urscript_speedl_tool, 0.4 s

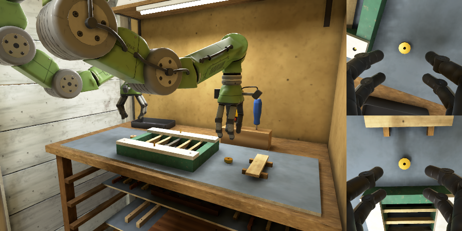R 179 194 704, 0 100 0, -51 0 -86, 56, tips 18 -36 147, 18 36 147, -18 36 147, -18 -36 147. L -180 194 980, 0 100 -1, -99 0 15, 56, tips 18 36 147, 18 -36 147, -18 -36 147, -18 36 147. Base. Camera 310, 0 20 98, 100 1 0

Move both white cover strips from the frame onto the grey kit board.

speedl(in_tool([-0.143, 0.066, 0.002, 0.00, 0.00, 0.00]), a=5) # right
rq_move(142) # right
set_thumb([0.000, 0.000, 0.000]) # right
set_index([0.000, 0.000, 0.000]) # right
set_middle([0.000, 0.000, 0.000]) # right
set_ring([0.000, 0.000, 0.000]) # right
speedl(in_tool([0.037, -0.138, 0.004, -0.01, -0.02, 1.25]), a=5) # left
rq_move(141) # left
set_thumb([0.000, 0.000, 0.000]) # left
set_index([0.000, 0.000, 0.000]) # left
set_middle([0.000, 0.000, 0.000]) # left
set_ring([0.000, 0.000, 0.000]) # left
set_base([0.000, 0.000, 0.000])
